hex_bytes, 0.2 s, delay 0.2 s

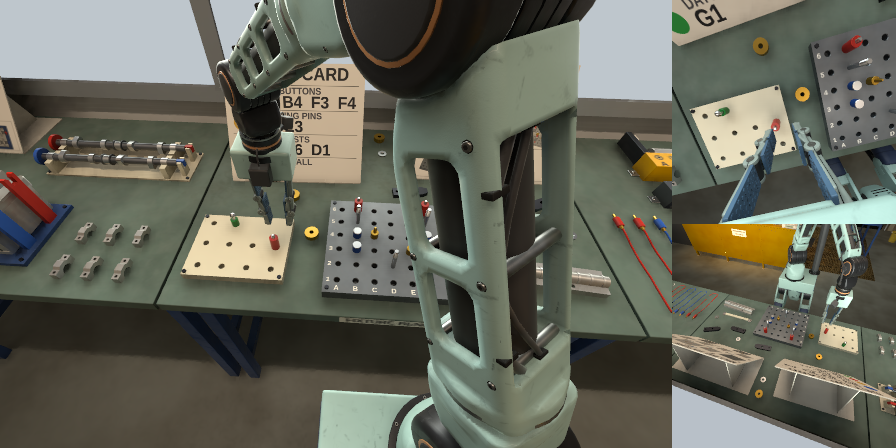R -119 495 430, 0 100 1, 100 0 -7, 32. Base. Camera 625, 0 77 63, 100 0 0

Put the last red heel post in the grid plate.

7FB7E2876800800800C52800800800
